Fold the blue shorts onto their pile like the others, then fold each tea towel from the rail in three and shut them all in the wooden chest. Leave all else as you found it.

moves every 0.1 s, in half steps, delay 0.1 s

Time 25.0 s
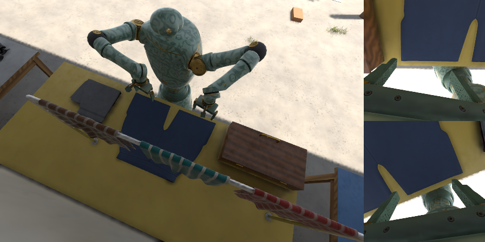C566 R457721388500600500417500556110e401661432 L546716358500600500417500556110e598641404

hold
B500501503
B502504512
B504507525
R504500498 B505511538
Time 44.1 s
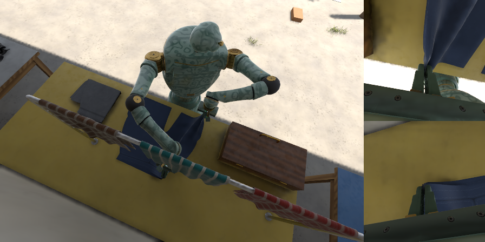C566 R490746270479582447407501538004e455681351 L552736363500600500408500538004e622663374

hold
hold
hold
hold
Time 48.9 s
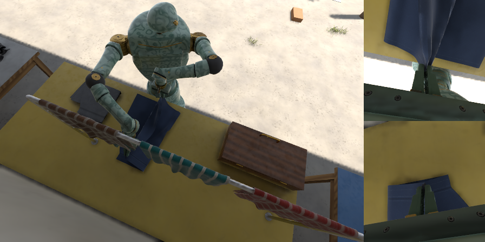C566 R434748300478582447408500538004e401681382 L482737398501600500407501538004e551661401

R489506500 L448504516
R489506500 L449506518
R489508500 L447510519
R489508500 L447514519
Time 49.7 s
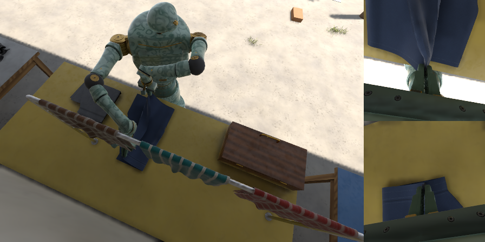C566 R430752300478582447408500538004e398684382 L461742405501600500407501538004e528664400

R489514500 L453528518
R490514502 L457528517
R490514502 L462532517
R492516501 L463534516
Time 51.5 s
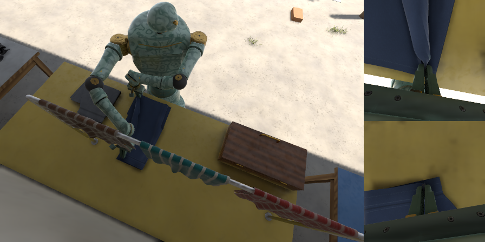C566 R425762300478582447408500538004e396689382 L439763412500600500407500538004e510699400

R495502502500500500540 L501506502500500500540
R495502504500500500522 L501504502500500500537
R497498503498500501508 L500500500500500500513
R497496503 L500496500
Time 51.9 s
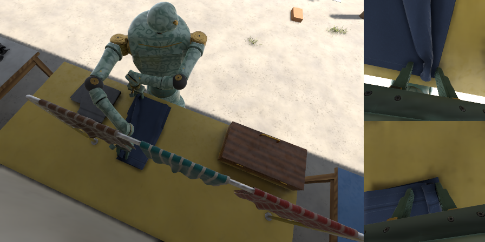C566 R424762301478582447408500538046e396689383 L439764412500600500407500538046e510699400

R497494503500500500505 L500496500500500500506
R499492503 L500494500
R499490503500500500506 L502492499500500500506
R499488503 L502490499
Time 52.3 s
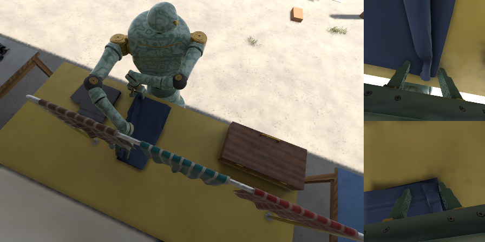C566 R423761301478582447408500538057e395689383 L439763412500600500407500538058e510699400

R499486503500500500506 L502488499500500500506
R502484504 L502484499
R502484504 L502482499
R502488504 L500488500
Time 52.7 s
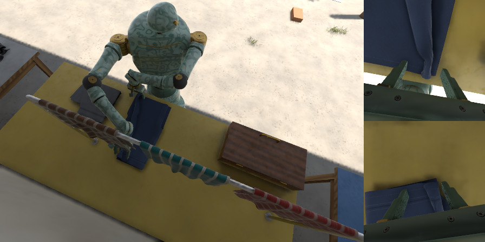C566 R423759301478582447408500538069e394687383 L440760412500600500407500538070e510697400

R501494502
L500498500
hold
hold
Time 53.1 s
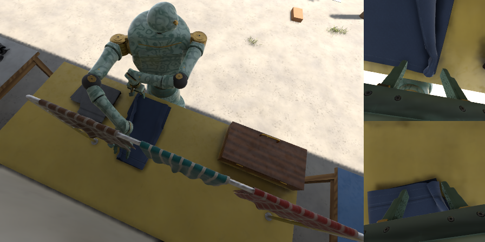C566 R423758302478582447408500538069e394686383 L440759412500600500407500538070e511696400

hold
hold
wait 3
R500490511502504499500 L505492498500502500500
R500480524504506498500 L515482494500506500500
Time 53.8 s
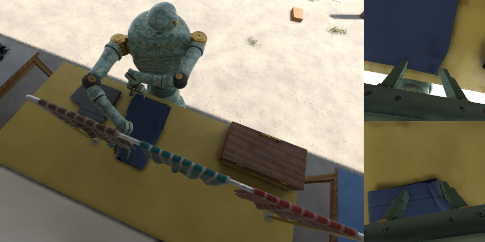C566 R423758302478582447408500538069e394686383 L440759412500600500407500538070e511696400

R499466538505510498500 L523470488500508500500
R499456551507514497500 L531460482500510500500
R499448562509520496500 L537454475500512500500
R498446569511522495500 L543454468500514500500
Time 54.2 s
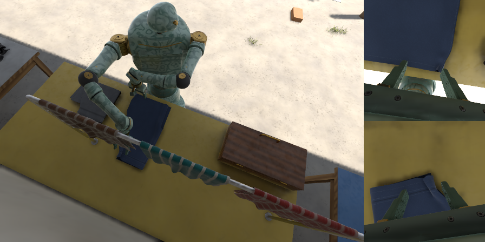C566 R424752309476584451410500544069e391681385 L444753409500600500410500543070e515693398

R499448571512524492500 L544458465500516500500
R498452573511524491500 L546462464502520499500e548492490
R498456573513526490500 L548466459501526497500
R496458574512528488497 L549468457499530498497
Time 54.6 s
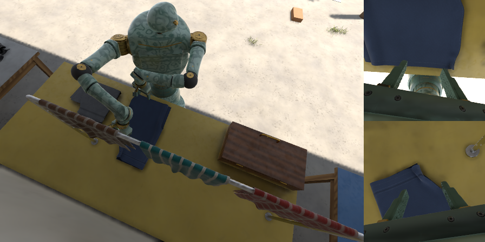C566 R423741323474588461419501558069e385672389 L453745402499600500415499553070e525689395

R497458571512530488500 L547470453500532500500
R496460574512530488500 L546472451500532500500
R495462572512530488500 L546474447500532500500
R495464572512530488500 L546476445499532498500e532508499
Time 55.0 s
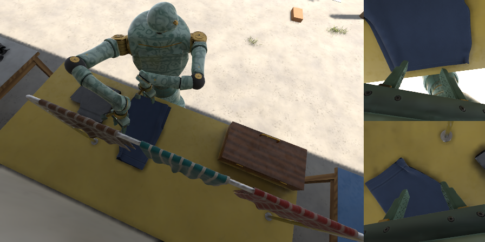C566 R423733338475593474432503574066e380667394 L463738392499600500430499571067e535688394

R495466572512530488500 L547480442499532498500
R494470570510528489500 L546484440499530498497
R495476563510526489500 L542486442500528500500
R495480557509524490500 L536490447500526500500
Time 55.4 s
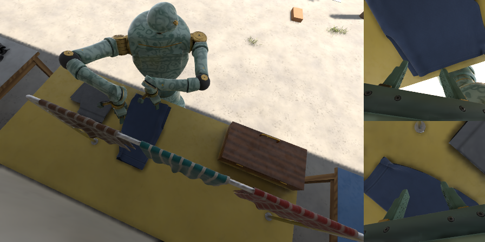C566 R422726350479596484447502585066e373664399 L472735381500600500445500584067e543690394

R495486544508518492500 L530496458499520498500
R496490530507512495500 L520498471499512498500
R498494516 L511498486500506500500
hold
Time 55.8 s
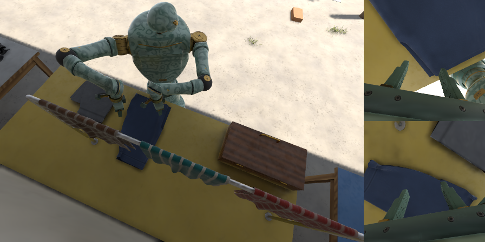C566 R421723361483598493461500592066e369664403 L479733371500600500461500592064e546691394

L500498500
hold
hold
R502500499 B500500499
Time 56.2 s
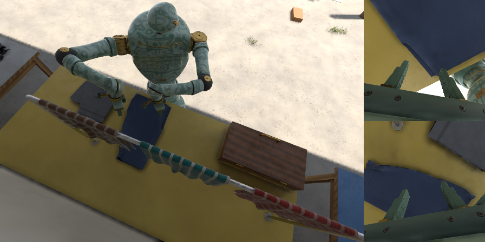C566 R421723362484598493461500592066e369664403 L479733370500600500462500592064e546692394

R505500498 L503498501 B500501498
R507498495 L506498499500498500500 B499502496
R508498494500498500500 L508500499500496500500 B499502494
R510498493500496500500 L508500499 B498502492
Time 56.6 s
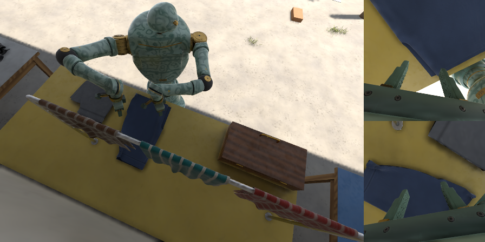C566 R421723361484598494462500592066e369664403 L480733370500600501462499592064e546691394

R510500489500496500500 L509500496500496500500 B498503490
R512500488500496500500 L512498497500496500500 B498504488
R516498486500494500500 L515498495498494501500 B498505487
R519498483500494500500 L515500495500494500500 B497505486
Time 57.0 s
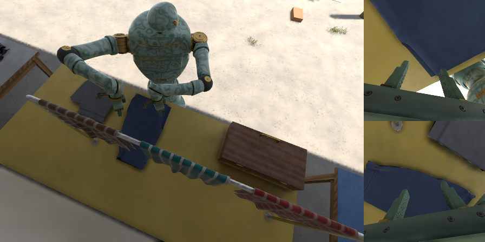C566 R421723362484598494462500592066e370664405 L479733370500600500462500592064e546691393

R518498481499494498500 L517500495500494500500e512506501 B497506485
R520498480497492499500 L517498495500494500500e513506501 B496506483
R523500479498492501500 L519498494500492500500 B496506481
R525500478500492500500 L521498493499492498500 B496506480
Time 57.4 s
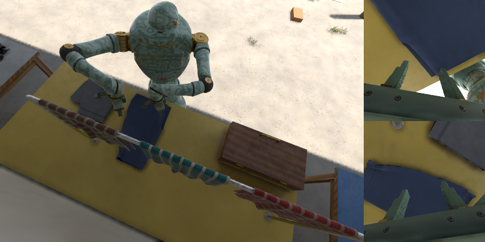C566 R421723361484599493461500592066e373663408 L479733370500600500462500592064e547692392

R524498476500492500500 L523498492499492498500 B496507479
R525500473500492500500 L525500491500492500500 B496508478
R528498474500490500500 L525498493500490500500 B496508477
R530498474499490498500 L525498491500490500500 B496508477
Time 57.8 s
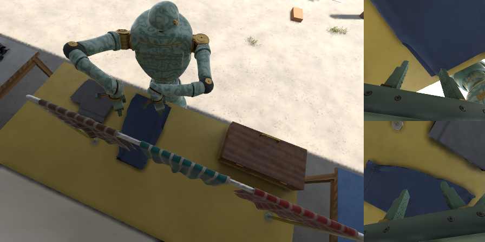C566 R421723362484598494462500592066e376663412 L479733370500600500462500592064e547691390

R527498473499490498500 L525500491500490500500 B495509476
R528500470498490501500 L525500493500490500500 B495509475
R531498471498490501500 L527500492500490500500 B495509475
R531498471500490500500 L526498490500490500500 B495509475
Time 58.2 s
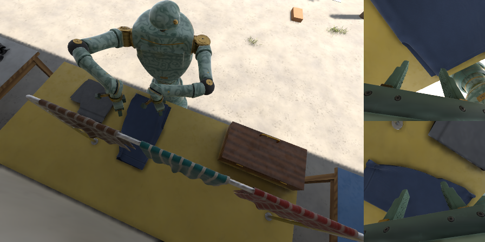C566 R421723362484598493461500592066e380663417 L480733370500600500461500592064e548691388

R528500470500490500500 L526500490500490500500 B495509475
R531500471500490500500 L526498490500490500500 B495508475
R531498471500490500500 L528498490500490500500 B496508475
R531498471497490499500 L526498490500490500500 B496509475
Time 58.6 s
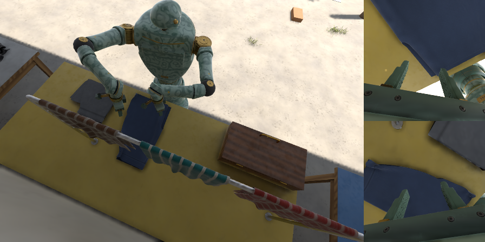C566 R421723362484598494462499592066e385663421 L479733370500600500461500592064e549691385

R530500469497490499500 L526500490500490500500e521506502 B495509475
R529500472500490500500 L525498493500490500500 B495509475
R528498474500490500500 L525498493500490500500 B495508476
R526498475500490500500 L523500492500492500500 B496508477
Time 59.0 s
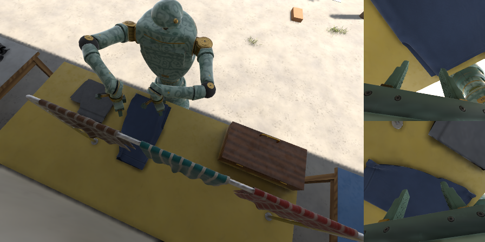C566 R421723362484599494462500592066e391664425 L479732370500600500461500592064e549691383

R526498475498492501500 L524500489500492500500 B496507479
R526498475498492501500 L523498492500492500500 B496507479
R524500476500492500500 L522498495500492500500 B496507480
R522500480500492500500 L520498496500492500500 B496507481
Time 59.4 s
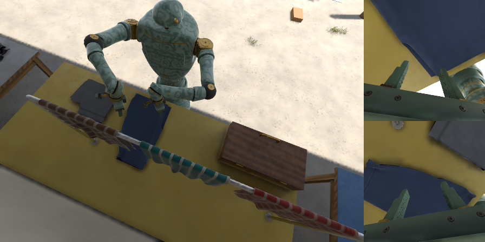C566 R421723362484598493462500592066e396664429 L479733370500600500462500592064e550691380

R520500480500494500500 L519500494500492500500 B497506483
R518498481497494499500 L516500493500494500500 B497505484
R516498482497494499500 L513498494500496500500 B497505485
R516498486500494500500 L512498497500496500500 B497505487
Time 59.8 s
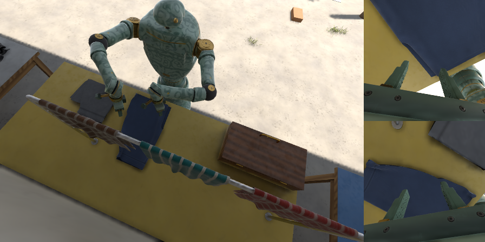C566 R421723362484598493462500592066e401665431 L479733370500600500462500592064e550690378

R515498489500496500500 L513498499500496500500 B498504489
R513500490500496500500 L512500497500496500500 B498503491
R507500490 L507500497500496500500 B499503492
R506498493500498500500 L506498499 B499502493
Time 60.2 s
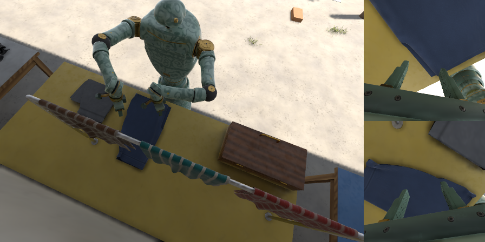C566 R421723362484598493462500592066e404666433 L479733370500600500462500592064e550690377

R507498495 L506498499500498500500 B499502495
R504498498
hold
hold
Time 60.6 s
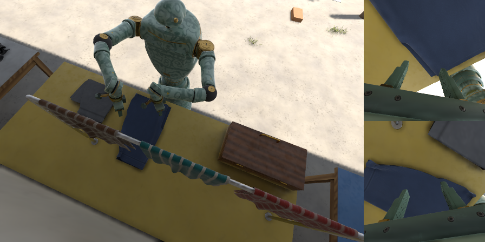C566 R421723362484599494462500593066e406666433 L479733370500600500462499592064e550690376

hold
R501500502500504500500 L500500496500504500500
R503502503499510498500 L501502488500510500500
R506506504500516496500 L500508480500516500500
R509510505500520496500 L499512474500520500500
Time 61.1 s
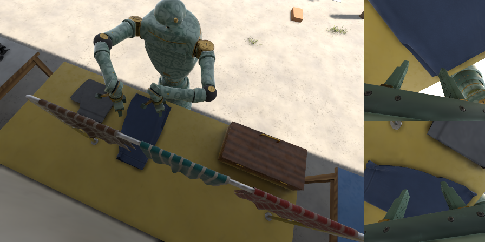C566 R421723362484599494465500594066e406667433 L479733369500600501465499594064e550691376

R509518505502524495500 L500518470500524500500
R511526506501528493500 L500522465498528501500
R511534506501530493500 L498528466500530500500
R509540505499530494500 L496530467500532500500
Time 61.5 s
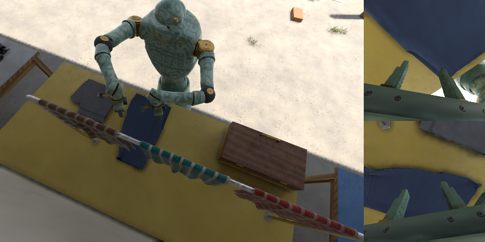C566 R423727363488599497481501598066e406669432 L479737362500600501481499598064e549695376

R507544506499530494500 L497532469497530499500
R508546508500530491500 L496534471498530501500
R508550508500530491500 L494536472498530501500
R505554507501530493500 L492538473500530500500
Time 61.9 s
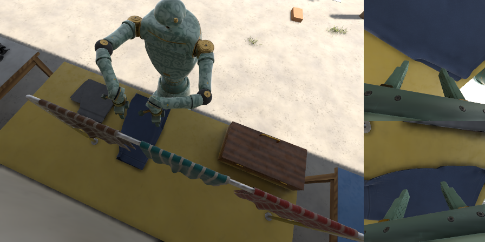C566 R425736364492600500504501600066e404675431 L478743355500600500503500600064e546702377

R505558507499528494500 L490542474500530500500
R505562507499528494500 L489544476498528501500e477540512
R505564507498526495500 L494544481498526501500e482540513
R503562507498522496500 L495542485498522501500
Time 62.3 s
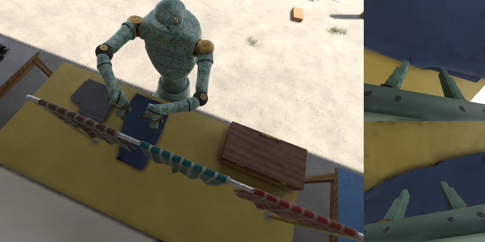C566 R426748365497600501524500597066e402683431 L476752349500600501524499597064e541709379

R502550505498516496500 L495534489498516501500
R502536504499512498500 L496524491497510499500
R502518504 L498510496499506498500
L500502500500502500500
